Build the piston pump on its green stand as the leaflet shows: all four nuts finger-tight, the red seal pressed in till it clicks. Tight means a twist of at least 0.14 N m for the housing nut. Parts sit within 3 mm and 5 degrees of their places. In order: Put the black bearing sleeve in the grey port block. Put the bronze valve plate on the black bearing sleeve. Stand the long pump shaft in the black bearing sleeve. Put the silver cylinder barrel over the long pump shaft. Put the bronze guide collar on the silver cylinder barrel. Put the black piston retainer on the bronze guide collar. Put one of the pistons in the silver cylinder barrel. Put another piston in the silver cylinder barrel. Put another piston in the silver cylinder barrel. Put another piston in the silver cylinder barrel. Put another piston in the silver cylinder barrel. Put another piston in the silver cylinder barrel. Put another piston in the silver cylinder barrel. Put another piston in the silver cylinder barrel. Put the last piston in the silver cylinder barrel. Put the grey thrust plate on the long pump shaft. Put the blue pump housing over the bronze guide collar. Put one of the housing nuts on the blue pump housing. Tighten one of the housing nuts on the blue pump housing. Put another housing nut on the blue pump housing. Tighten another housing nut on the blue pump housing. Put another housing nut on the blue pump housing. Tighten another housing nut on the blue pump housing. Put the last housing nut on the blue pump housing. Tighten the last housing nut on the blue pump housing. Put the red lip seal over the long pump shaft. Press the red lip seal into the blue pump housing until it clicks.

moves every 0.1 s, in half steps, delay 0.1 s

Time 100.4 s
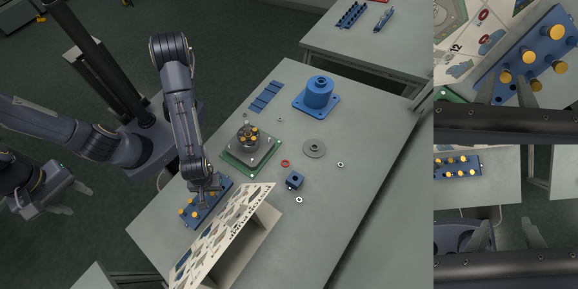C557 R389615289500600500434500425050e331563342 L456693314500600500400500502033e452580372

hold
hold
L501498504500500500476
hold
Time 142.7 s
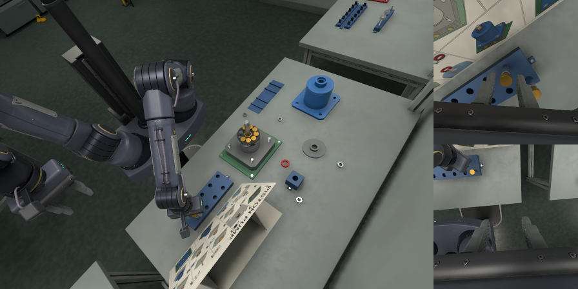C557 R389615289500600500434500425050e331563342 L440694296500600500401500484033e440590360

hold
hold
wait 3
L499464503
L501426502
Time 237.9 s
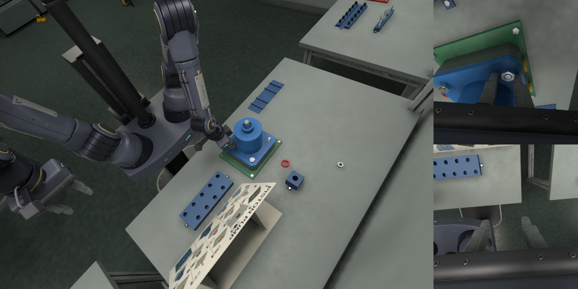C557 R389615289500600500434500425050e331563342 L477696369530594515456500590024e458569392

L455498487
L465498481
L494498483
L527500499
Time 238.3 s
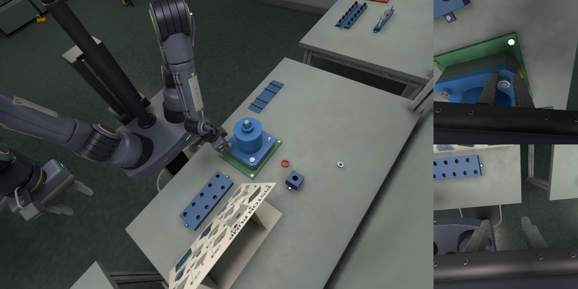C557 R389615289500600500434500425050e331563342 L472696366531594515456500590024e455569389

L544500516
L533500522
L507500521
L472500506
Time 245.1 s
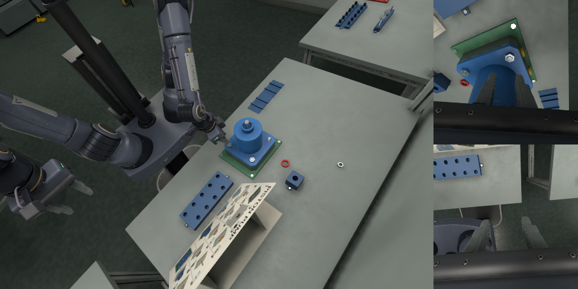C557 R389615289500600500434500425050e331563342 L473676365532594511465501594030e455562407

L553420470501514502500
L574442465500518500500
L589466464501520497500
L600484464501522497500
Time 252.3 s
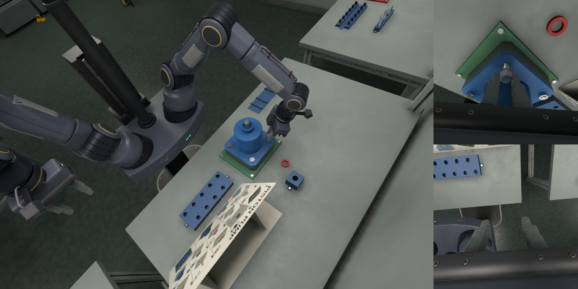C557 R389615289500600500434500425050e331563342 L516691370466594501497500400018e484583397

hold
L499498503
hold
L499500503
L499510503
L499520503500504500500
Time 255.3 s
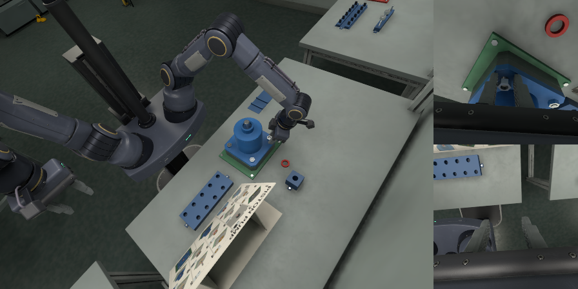C557 R389615289500600500434500425050e331563342 L518696369466594508478501403024e487589393

L454498519
L460498506
L486498490
L520500480
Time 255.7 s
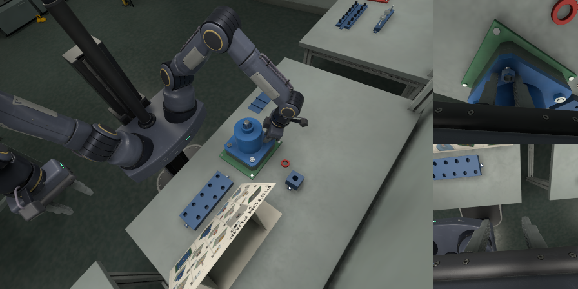C557 R389615289500600500434500425050e331563342 L512696371467594508478500403024e484585394

L544500486
L539500496
L513498512
L478498521
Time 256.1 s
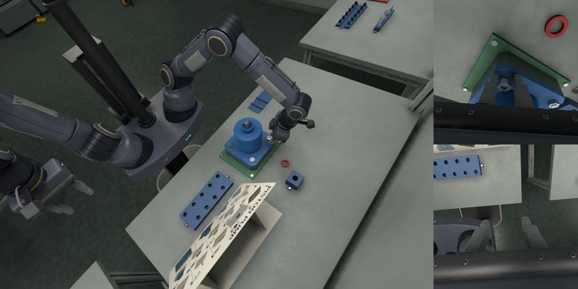C557 R389615289500600500434500425050e331563342 L519696369466594508477500403024e487589393

L454498521
L462498505
L484498491
L518498481
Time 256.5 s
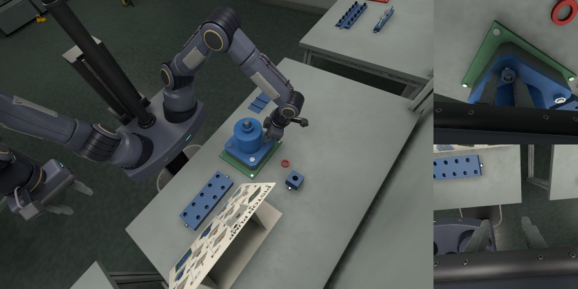C557 R389615289500600500434500425050e331563342 L513696371467594508478500403024e485585395

L543500484
L537498497
L514498514
L478498521
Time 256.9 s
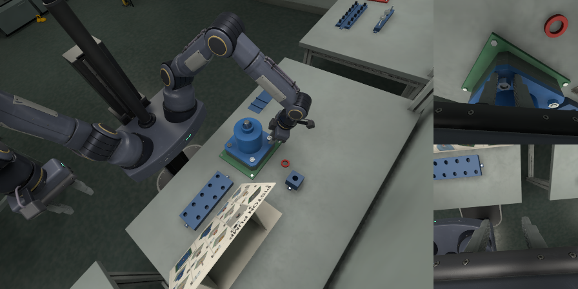C557 R389615289500600500434500425050e331563342 L519696369466594508477500403024e487589393

L454500519
L458498509
L482498492
L520500480
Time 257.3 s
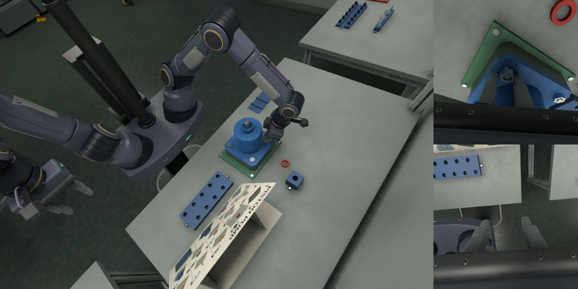C557 R389615289500600500434500425050e331563342 L512696371467594508477500403024e485585395

L543500484
L537500497
L515498512
L478498523e488482507
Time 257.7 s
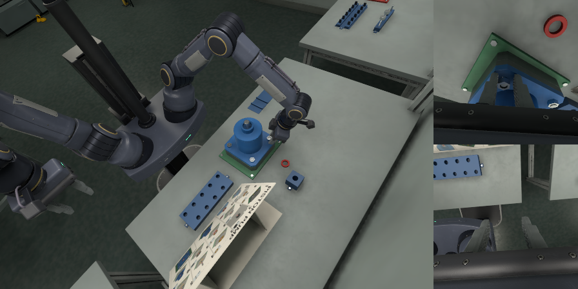C557 R389615289500600500434500425050e331563342 L519696369466594508477500403024e487589394

L454498519
L458498507
L483498489
L520500480
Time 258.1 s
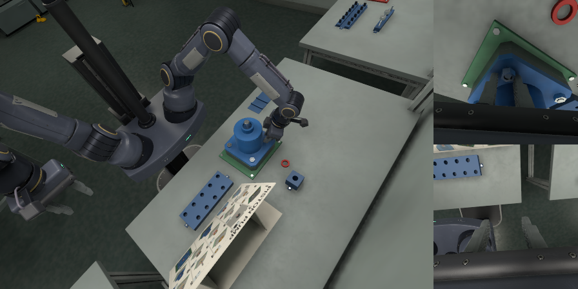C557 R389615289500600500434500425050e331563342 L512696371467594508477500403024e484585394

L543500484
L539500496
L516498514
L478498521
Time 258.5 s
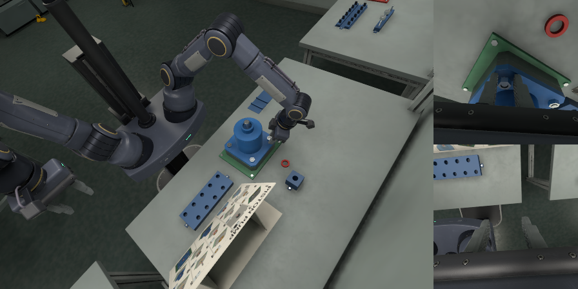C557 R389615289500600500434500425050e331563342 L519696370466594508477500403024e487589393

L454498519
L460498506
L486498490
L520498480
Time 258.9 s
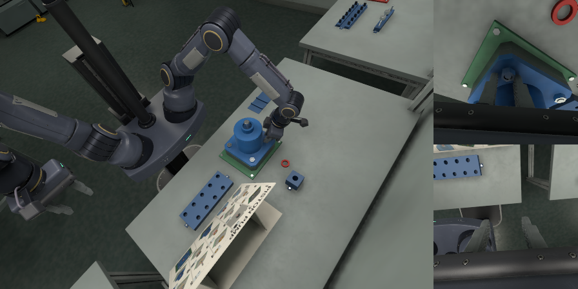C557 R389615289500600500434500425050e331563342 L512696371467594508477500403024e484585394

L543500484
L537500497
L514498514
L478498523
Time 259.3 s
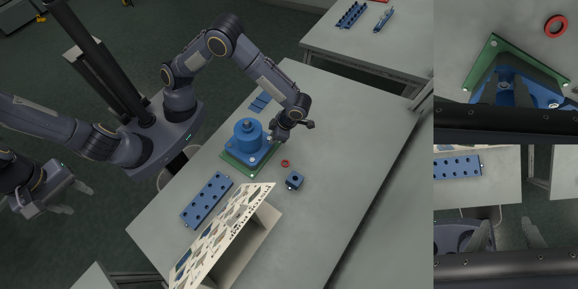C557 R389615289500600500434500425050e331563342 L518696369466594508477500403024e487589393

L454498521
L460498519
L481498513
hold
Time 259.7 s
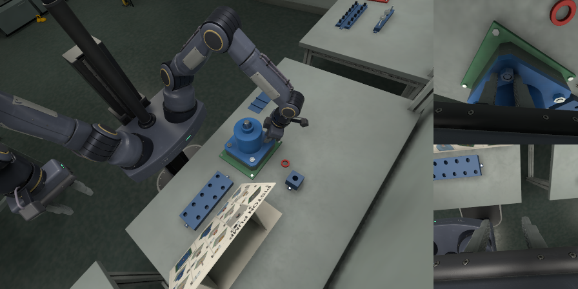C557 R389615289500600500434500425050e331563342 L512696372467594507477499403024e484585395

hold
L498498494
L501498485
L521500482
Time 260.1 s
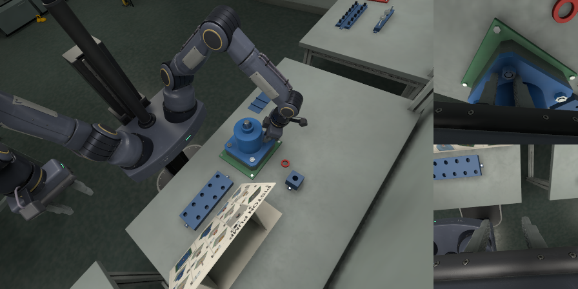C557 R389615289500600500434500425050e331563342 L512696371467594508478500403024e484585395

L542500487
L539500496
L516498514
L478498521
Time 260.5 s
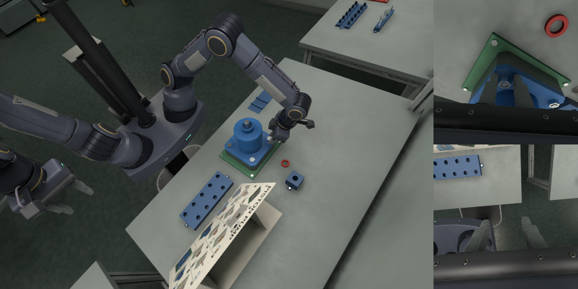C557 R389615289500600500434500425050e331563342 L519696369466594508477500403024e487589393

L452498520
L458498507
L484498491
L520498480
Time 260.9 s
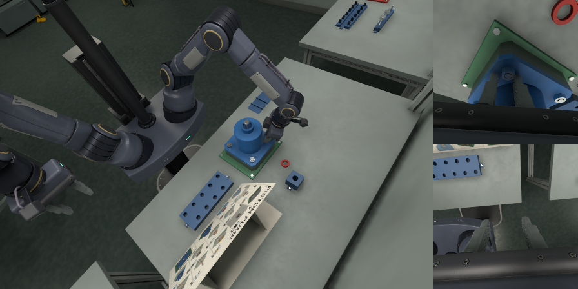C557 R389615289500600500434500425050e331563342 L512696371467594508477500403024e485585395

L543500484
L537500497
L514498514
L480498522
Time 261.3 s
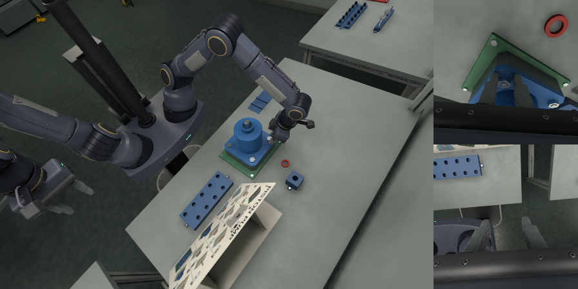C557 R389615289500600500434500425050e331563342 L518696369466594508477500403024e487589393

L454498519
L458498509
L482498492
L519498482
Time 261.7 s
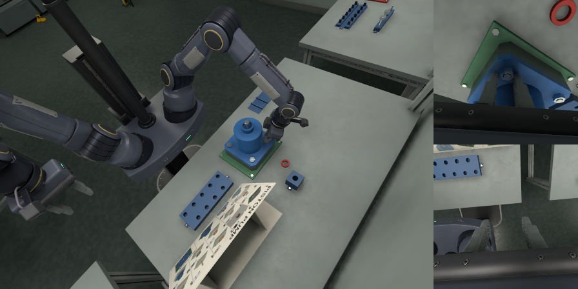C557 R389615289500600500434500425050e331563342 L512696371467594507477500403024e485585394

L541500485
L537500497
L515498512
L478498521
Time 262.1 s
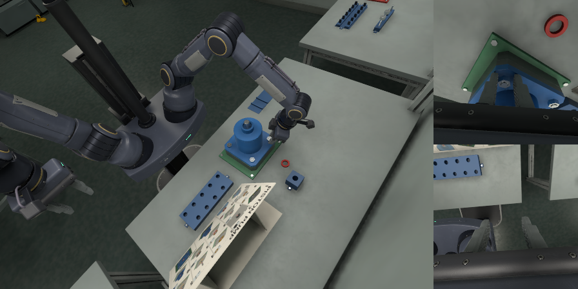C557 R389615289500600500434500425050e331563342 L519696369466594508477500403024e487589393

L453498517
L460498506e481482494
L482498492
L519500482
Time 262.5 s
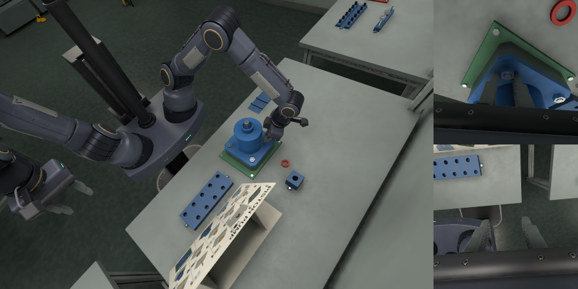C557 R389615289500600500434500425050e331562342 L513696371467594507478499403024e484585395

L544500486
L542500498
L516498514
L476498522
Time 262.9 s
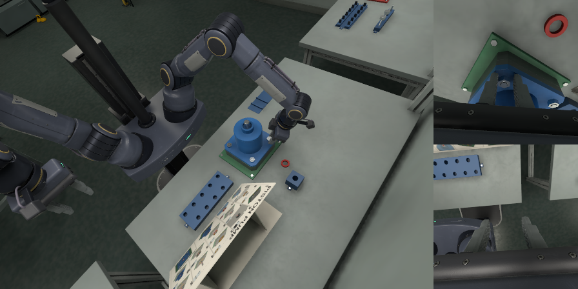C557 R389615289500600500434500425050e331562342 L519696369466594508477500403024e487589392

L453498517
L458498507
L481500490
L520500480
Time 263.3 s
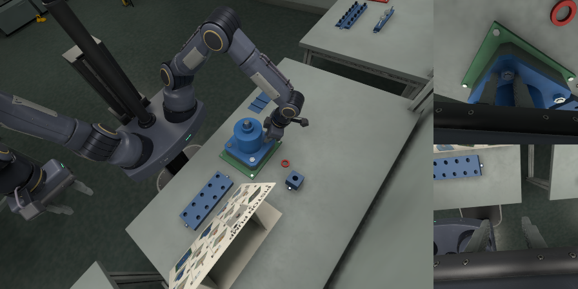C557 R389615289500600500434500425050e331562342 L513696371467594507478500403024e484585394

L544500486
L542498498
L519498512
L478498523
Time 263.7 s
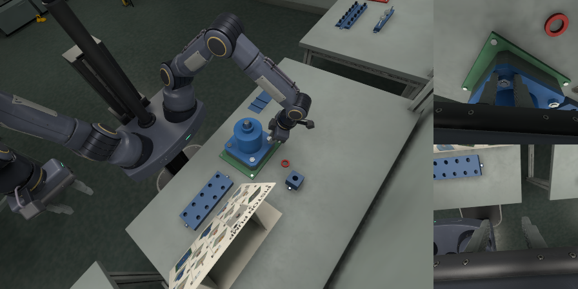C557 R389615289500600500434500425050e331562342 L519696370466594508477500403024e487589393

L453498517
L458498507
L481500490
L518500481
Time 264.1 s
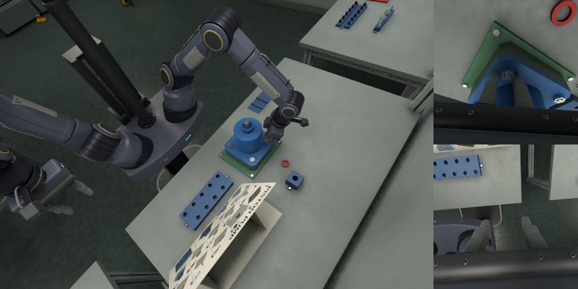C557 R389615289500600500434500425050e331562342 L512696371467594508478500403024e484585394

L543500484
L540498498
L519498512
L480498522
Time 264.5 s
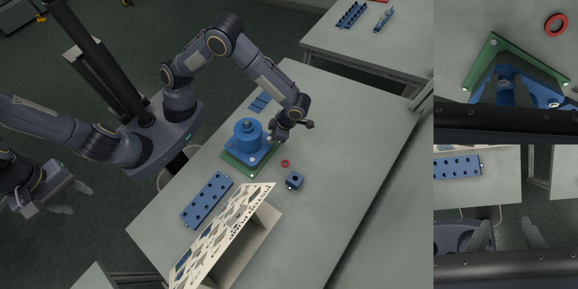C557 R389615289500600500434500425050e331562342 L518696369467594508477500403024e487589393

L454498519
L460498512
L481500500502498499500
L508500493500486500500
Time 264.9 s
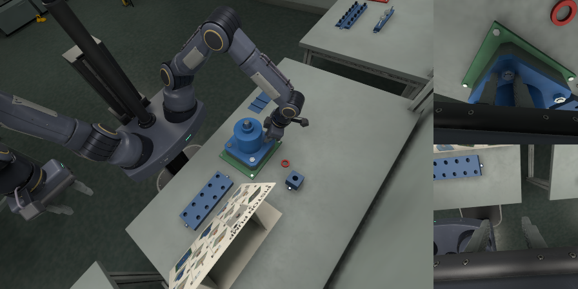C557 R389615289500600500434500425050e331562342 L513696372467594507477500403024e485585395

L521500493500476500500
L516498496500480500500
L504498501
hold
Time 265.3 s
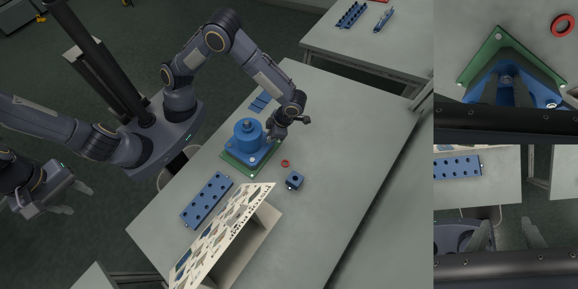C557 R389615289500600500434500425050e331562342 L515696370466594504490500401024e486586395

L500498500500500500485
hold
L498500501
hold
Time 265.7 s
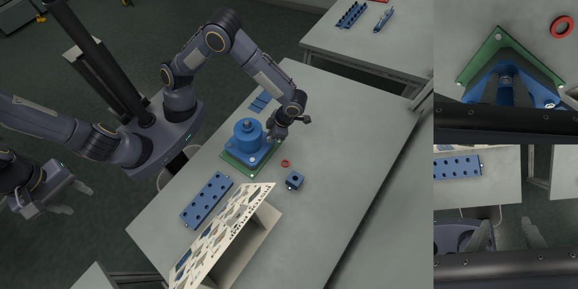C557 R389615289500600500434500425050e331562342 L516696370466594504490500400020e486586394

hold
L499500503500510500500
L499500503500522500500
L499500503500526500500
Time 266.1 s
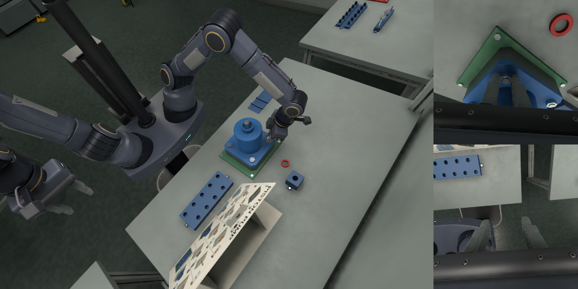C557 R389615289500600500434500425050e331562342 L516696370466594505484500401018e486586394

L499500503500526500500
L499500503500518500500
L499500503500510500500
hold
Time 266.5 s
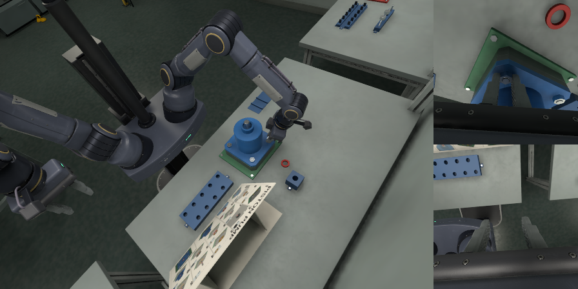C557 R389615289500600500434500425050e331562342 L516696370467594510472500404018e486587393

hold
L498500501500502500514
L498500501500502500512
hold
hold
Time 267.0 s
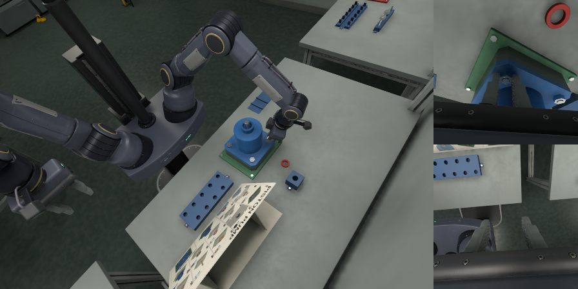C557 R389615289500600500434500425050e331562342 L516696370467594510471500404025e486587393

L499498503
hold
hold
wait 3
L521484493499504498500
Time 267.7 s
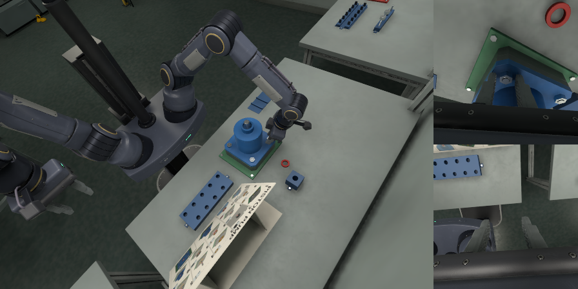C557 R389615289500600500434500425050e331562342 L515696370467594511470500405030e486587393

L544472480499508496526
L555474465495524491500
L557486452491542482500
L540508445487554477500
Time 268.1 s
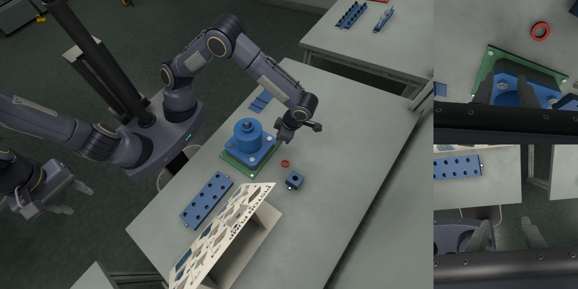C557 R389615289500600500434500425050e331562342 L525692365474596512458500409044e487589392

L519526446484560478500
L506530453482556481500
L505526460483548483500
L503520467484538486500
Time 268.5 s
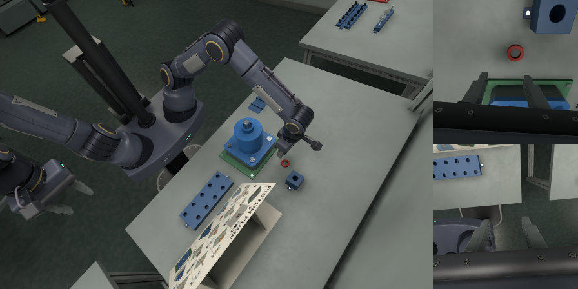C557 R389615289500600500434500425050e331562342 L530697353495600507423500437056e486590388

L501516474488530491500
L502510482492520495500
L500506489495512498500
L499502496497506499500
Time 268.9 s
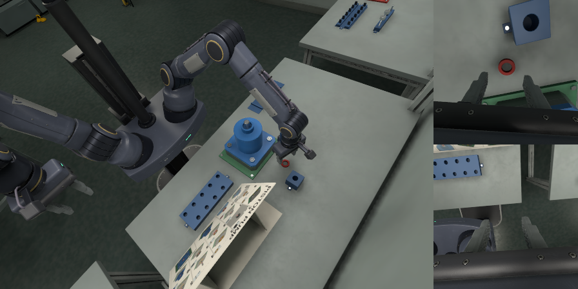C557 R389615289500600500434500425050e331562342 L530700348500600501413500450056e486591389

hold
hold
hold
L499518503e500510489
L499536503
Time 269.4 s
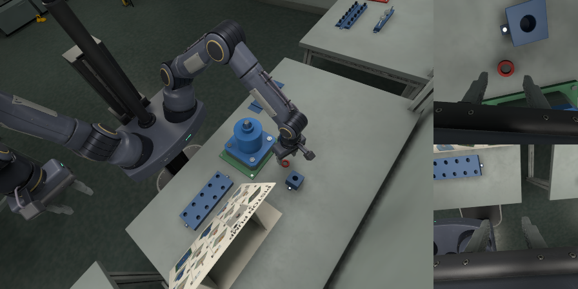C557 R389615289500600500434500425050e331562342 L530700348500600500412500452056e487591389

L499544503
L501540502
L498530501
L498518501
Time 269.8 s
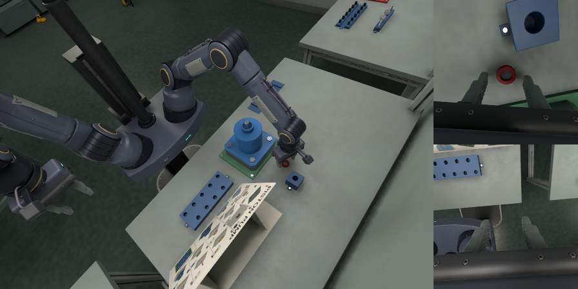C557 R389615289500600500434500425050e331562342 L530709348500600500412500452056e488596386

L499510503
hold
hold
L499498503500500500466
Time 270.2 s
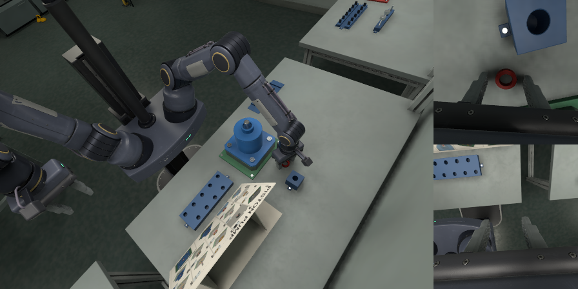C557 R389615289500600500434500425050e331562342 L530712348500600500413500452056e489597385

hold
hold
L500498500
hold
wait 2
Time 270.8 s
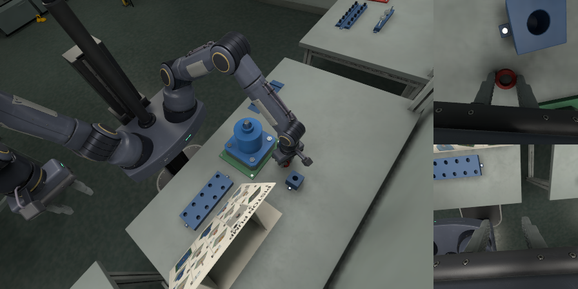C557 R389615289500600500434500425050e331562342 L530712348500600500413500452033e489598385

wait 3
L499466503
L497434503
L493408505
L488400507500500500500
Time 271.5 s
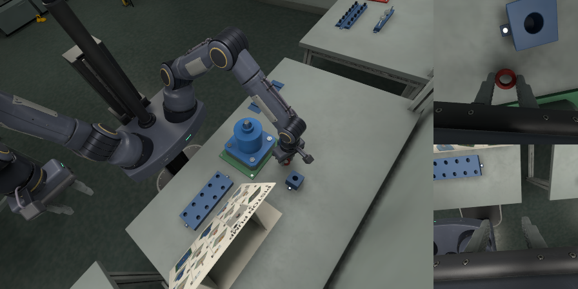C557 R389615289500600500434500425050e331562342 L530705348500600500413500452033e487593387

L484396510
L478396515
L471398519
L462406524
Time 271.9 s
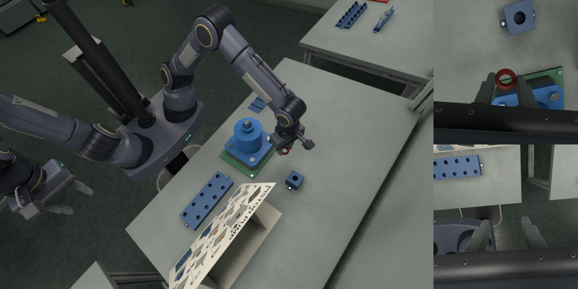C557 R389615289500600500434500425050e331562342 L527683350500600500413500451033e480580395

L453410530
L445416535
L436426540
L428436543
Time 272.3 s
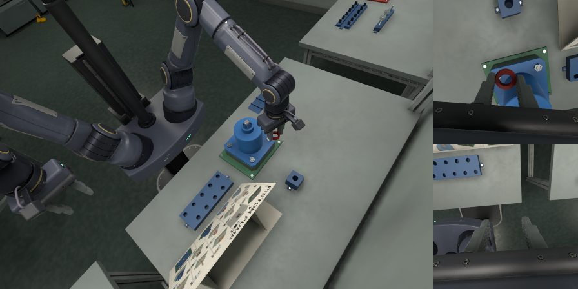C557 R389615289500600500434500425050e331562342 L517664356500600500412500452033e469569406

L425446546
L427460546
L439486537
L453510528
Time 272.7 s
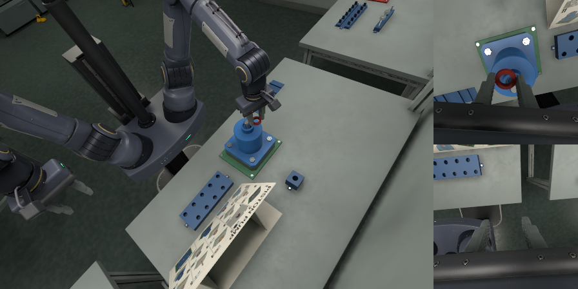C557 R389615289500600500434500425050e331562342 L500652366500600500413500452033e457561425

L472520517
L488520509
L497512503
hold
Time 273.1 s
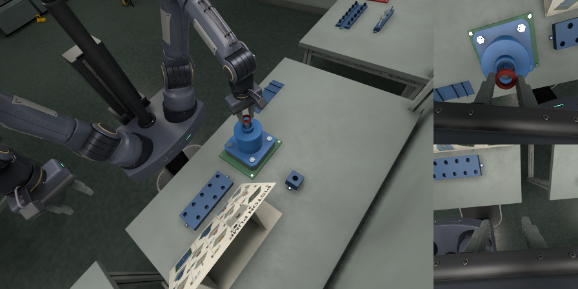C557 R389615289500600500434500425050e331562342 L495656369500600500412500452033e457560426

hold
hold
L499508503
L499518503
L499522503
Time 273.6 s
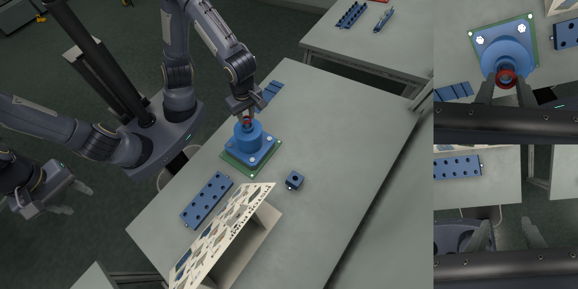C557 R389615289500600500434500425050e331562342 L495657369500600500413500452033e457560426

L498522501
L498522501
L499522503
L499518503
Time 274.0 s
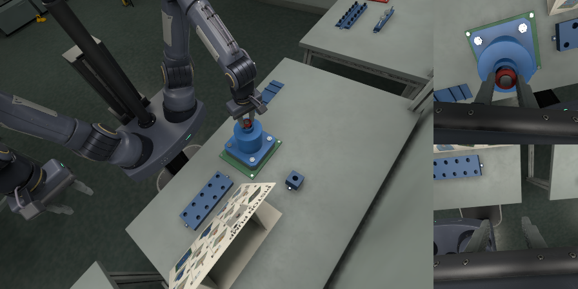C557 R389615289500600500434500425050e331562342 L495662369500600500412500452033e458561423

L499514503
L499508503
hold
hold
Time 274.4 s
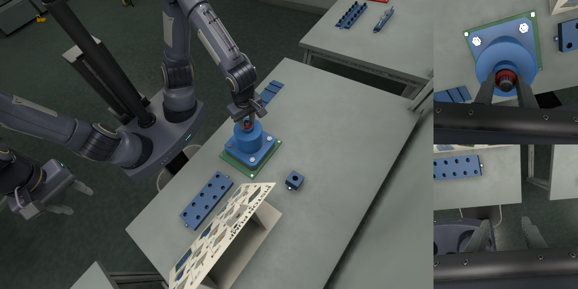C557 R389615289500600500434500425050e331562342 L495665369500600500413500452033e459561422

L500500500500500500514
L500500500500500500511
hold
hold
L499500503
